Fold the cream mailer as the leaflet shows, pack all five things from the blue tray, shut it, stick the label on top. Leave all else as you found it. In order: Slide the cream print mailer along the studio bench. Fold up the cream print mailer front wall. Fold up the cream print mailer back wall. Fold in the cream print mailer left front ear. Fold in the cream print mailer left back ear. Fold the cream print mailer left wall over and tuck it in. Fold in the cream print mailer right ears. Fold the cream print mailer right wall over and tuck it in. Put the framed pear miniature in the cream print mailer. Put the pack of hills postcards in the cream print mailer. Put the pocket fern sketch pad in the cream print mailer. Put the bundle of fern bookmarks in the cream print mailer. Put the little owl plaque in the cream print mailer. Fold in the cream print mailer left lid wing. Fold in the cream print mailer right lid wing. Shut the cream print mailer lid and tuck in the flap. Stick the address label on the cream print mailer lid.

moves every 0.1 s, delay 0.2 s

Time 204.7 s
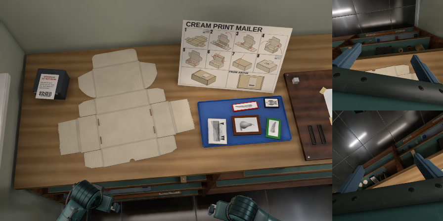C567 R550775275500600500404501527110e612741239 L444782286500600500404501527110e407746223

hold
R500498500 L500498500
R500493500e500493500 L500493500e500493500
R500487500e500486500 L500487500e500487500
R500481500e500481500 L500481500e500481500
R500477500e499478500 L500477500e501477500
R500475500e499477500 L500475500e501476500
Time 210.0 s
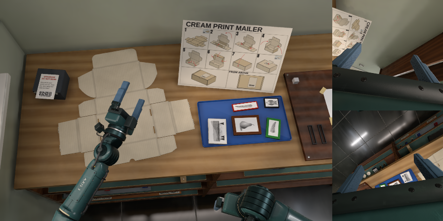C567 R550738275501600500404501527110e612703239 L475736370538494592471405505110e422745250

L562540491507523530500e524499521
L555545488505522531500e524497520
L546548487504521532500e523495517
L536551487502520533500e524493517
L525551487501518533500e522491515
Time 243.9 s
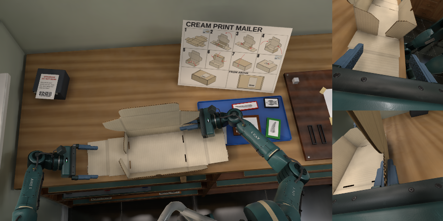C567 R513809364404526490490501599002e608779309 L431808329592538511512500401107e394758255

R501497504491501504500 L468525482499501513500
R501494505488501507500 L480520490499501509500
R500494504489500507500 L496507497
R500497502494500505500 L515504501500500503500
L528505503499500504500
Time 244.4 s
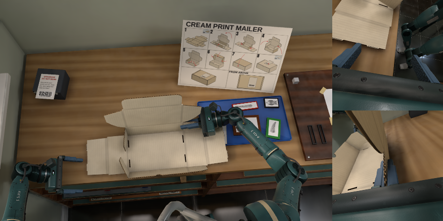C567 R514808365403520488490512599002e606780310 L417815318582557510512500401110e390753246

R499502498505500499500 L528495503499500504500
R498504496510500495500 L523482503
R498505495512500493500 L518472502
R498505495512499494500 L517467502e495485495
R499504497508499496500 L517465500501500495500
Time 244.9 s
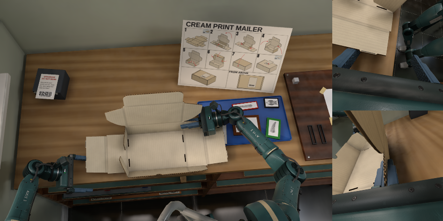C567 R514808365403522488490511599002e606780310 L428813319578561509512500401110e389751244

L521466498502500490500
L529472497505502488500
L538480498508504487500
L543488498511506486500
L545495497514506486500
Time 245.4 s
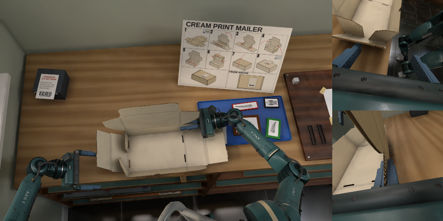C567 R513809364404526490490500599002e608779309 L440795319585552511511502401110e387747241

L544503497519507485500
L541510498526508485500
L533516503533508487500e515532510
L524517509536507489490
L514511517528505494500
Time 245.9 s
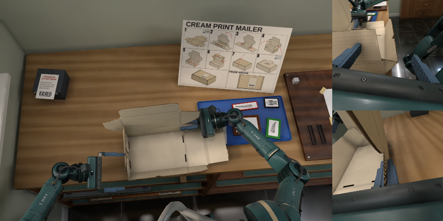C567 R513809364404526490489500599002e608779309 L463794318596524512503533406110e391758243

L506505521518503498482
L503500521511502499500
L506499518505501499490
L512499513493500497500
L519500509482499495496
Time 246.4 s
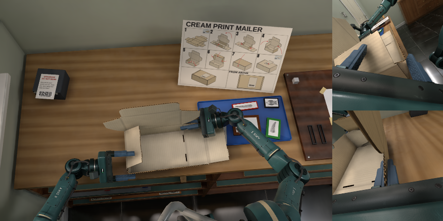C567 R514809364404526490490500599002e608779309 L469799326599508512502571430088e399770251

L525505509473498494500
L526510509469498495500
L516512507472498506500e500490514
L505511505477498517504e489475513
L499512504481497522500e487470512
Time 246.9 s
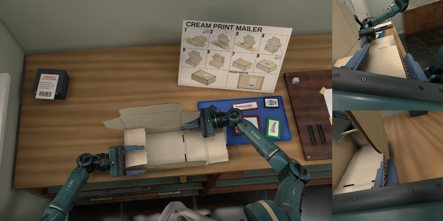C567 R513809364404527490490500600002e608779309 L480801332599502512510542410078e405774258

L498513503484496524505
L497513503485496524500
L496513503487495524506
L494514503490495524500
L492515503492497524508
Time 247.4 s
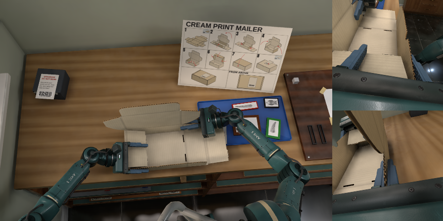C567 R514809364404526490490500600002e608779309 L481807334590542511507509401087e399759265

L489515501495498525500e506466523
L487514498497499525508
L485512496497500525500
L485509495497500523500
L490504496499499514500
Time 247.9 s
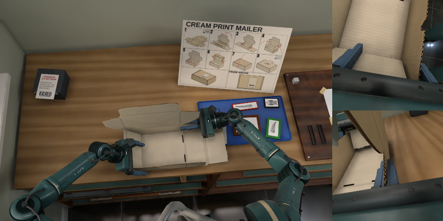C567 R513809364404527490490500599002e608779309 L477814334563578507511500401109e401741276

L496501499500499505500
hold
hold
L497498501499501502500
L493497502500504505500
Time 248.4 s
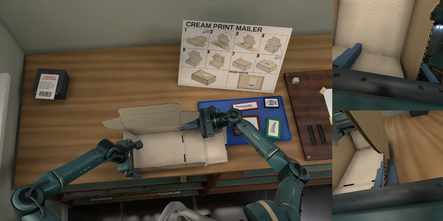C567 R513809364404526490490500599002e608779309 L473817332544590505512500401109e403734280

L486500500505517509500
L480504498510531513497
L479504501513537513500e503492504
L480503505513538512489e502492503
L482502510514538512500e503492503
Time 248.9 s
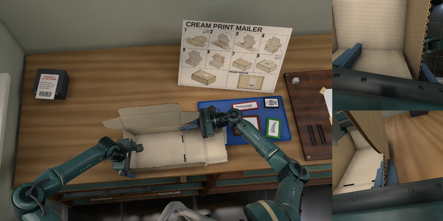C567 R513809364404526490490500599002e608779309 L468817332533594503485508401106e404731281

L485502512515538512485
L489500514514535512500
L492498513513531512484
L496497512512526512500
L498497510511522511483
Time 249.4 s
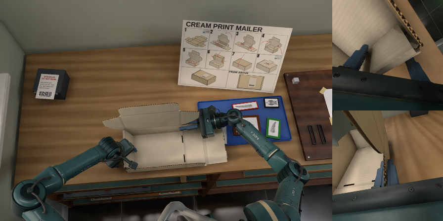C567 R513809364404526490490500600002e608780309 L459818337515598513422520441082e406728283

L501497508510517509500
L501498506510512508482
L503497504509510507500
L503497503509507506483
L505497502509505505500
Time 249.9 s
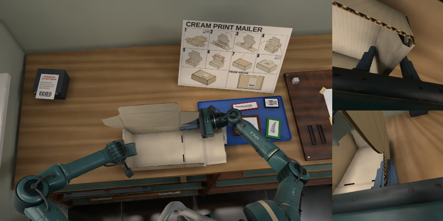C567 R512809364404526490490500600002e608780309 L460817342505595529403511480049e408725285

L504499501508503504464
L500499500
L495499499501499501500
L494499499
L496499500
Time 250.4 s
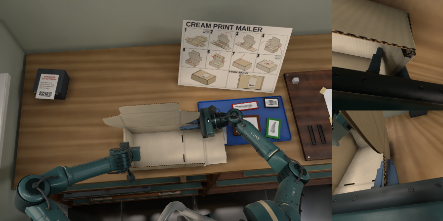C567 R513809364404526491491500600002e608780309 L462815343502591542401506491021e408725285

L496499500
hold
hold
hold
L498504500500498502508
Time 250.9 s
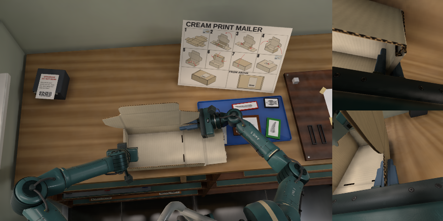C567 R513809364404526491491500600002e608780309 L460815343501590543401506492009e407725284

L498508500
L499512500
L499517500499498501508
L499520499
L499518499
L499515499
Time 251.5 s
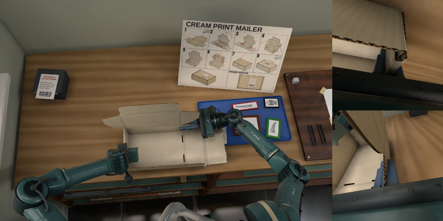C567 R513809364404527491491500600002e608780309 L460817343501590543401505492010e407726285

hold
hold
R501501500500499498518
hold
hold
